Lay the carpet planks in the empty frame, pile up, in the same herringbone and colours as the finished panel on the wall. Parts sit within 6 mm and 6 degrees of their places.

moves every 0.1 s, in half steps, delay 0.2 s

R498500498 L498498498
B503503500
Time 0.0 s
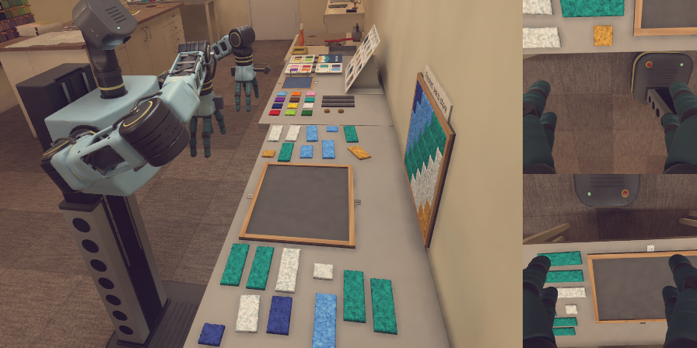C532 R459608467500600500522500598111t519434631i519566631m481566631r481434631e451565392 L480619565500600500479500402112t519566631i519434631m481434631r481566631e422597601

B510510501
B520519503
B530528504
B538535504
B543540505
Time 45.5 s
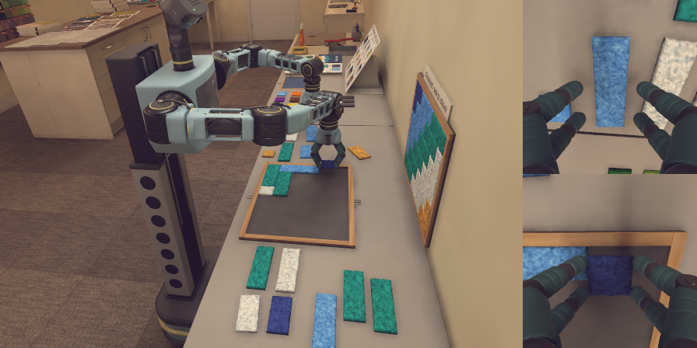C532 R548665526500600500598500482043t519471631i519530631m481529631r481470631e498600467 L543660603500600500400500510051t519534631i519466631m481466631r481534631e481601648

R498508498501502506500 L497516505
R498516498502502512500 L498536509
R498524498502500512500 L498550511
R498524498501500508500 L499550508
R498518498 L499542506
R498510498 L498532502
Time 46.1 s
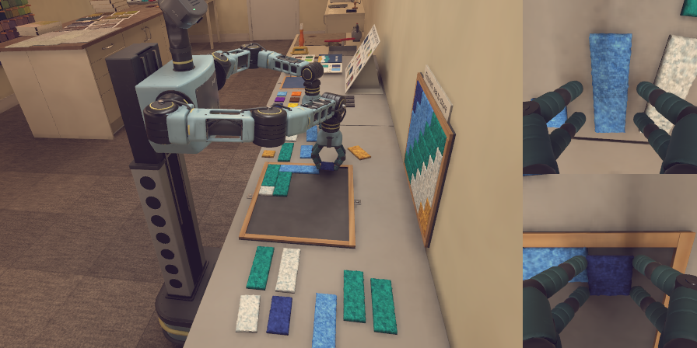C532 R548667526495600501598505481043t519471631i519530631m481529631r481470631e498602470 L543665604500600500400500510051t519534631i519466631m481466631r481534631e481601648

L498520498
R498500500 L498510498
L498504498
hold
hold
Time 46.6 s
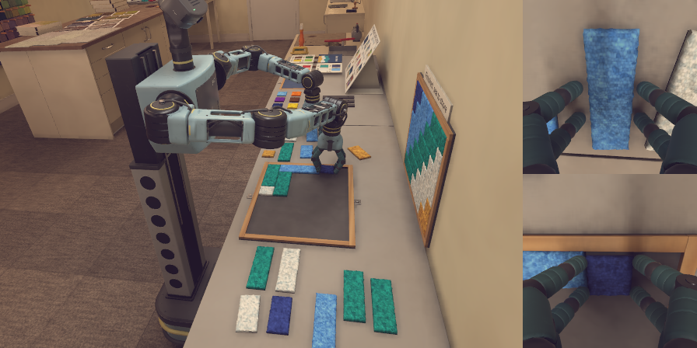C532 R548670526494600501598507481043t519471631i519530631m481529631r481470631e498603471 L543673605500600500400500510051t519534631i519466631m481466631r481534631e481603648

hold
Rt500502500i500496500m500497500r500503500 Lt500495500i500505500m500505500r500495500
Rt501500500i500501500m500501500r500500499
Rt500498500i500502500m500502500r500498500 Lt500495500i500505500m500505500r500495500
Rt500496500i500504500m500504500r500496500 Lt500498500
Lt500496499i500507499m500507499r500493499
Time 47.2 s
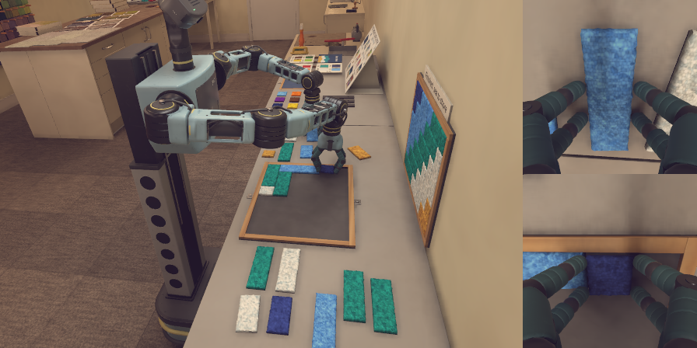C532 R548670526494600501598507481044t519470631i519531632m481530631r481470631e498603471 L543673605500600500400500510046t519531631i519468631m481468631r481532631e481603648

Rr500498500
Lt500495500i500508499m500507499r500493499
Lt500496500
R493500497500500502500 L498488498
R487500494501500506500 L498470498t500496499
R486500492 L497454492500504500500
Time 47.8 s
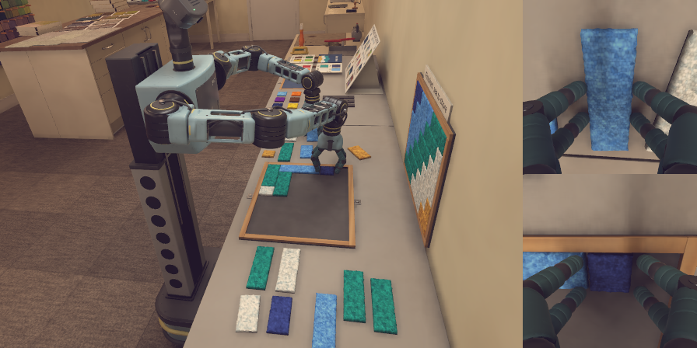C532 R548670526494600501598507481051t519467631i519534632m481534631r481466631e498603471 L543673605500600500400500510043t519529631i519470631m481470631r481530631e481603648

L496448480500514500500
R497488496 L495452462500524500500
R498470498 L493462449500530500500
R494456487500498500500 L491472439500532500500
R481450465 L492484434500534500500e535508479
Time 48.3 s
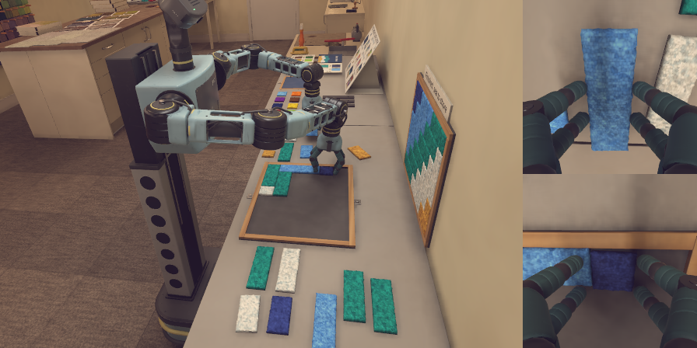C532 R546670525491600502598509481051t519467631i519534632m481534631r481466631e498603470 L543664602500600500401500517043t519529631i519470631m481470631r481530631e482602648

R469460432 L492492434500534500500
R456478404500498498500e481480388 L492498434500534500500
R448492385 L490498433500534500500
R443498378500498500500 L490500433500534500500
R443498376500498500500 L490498433500534500500
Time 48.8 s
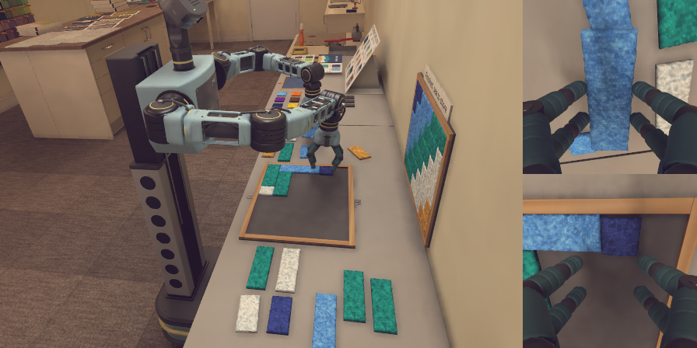C532 R542661516492600501598508482051t519467631i519534632m481534631r481466631e497599456 L541661588500600500409500541043t519529631i519470631m481470631r481530631e489604644

R443498376500496500500 L490498435500534500500
R443500376e430490395 L492498434500534500500
R442500374498498500500 L492498434498534500500
R443500376498498498500 L490498435498534500500
R441500377 L490500437500534498500
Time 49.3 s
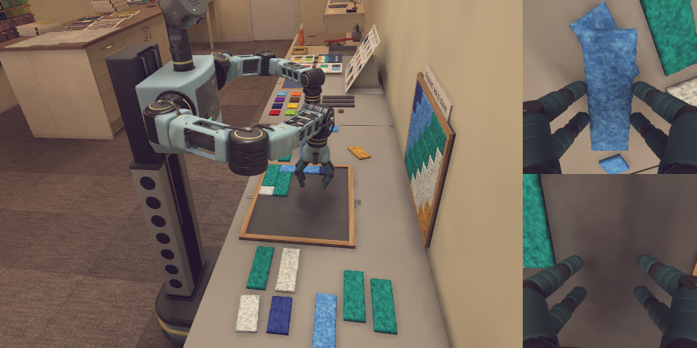C532 R531661492494600502599507484051t519467631i519534632m481534631r481466631e485597429 L540661575500600500422500562043t519529631i519470631m481470631r481530631e497607637

R441500377498498500500 L490500437500534498500
R443500376498496500500 L492500436500534498500
R443502376 L492498434500534500500
R443502378500498498500 L492498434500534500500
R443500376500498498500 L490498435500534500500e531500449
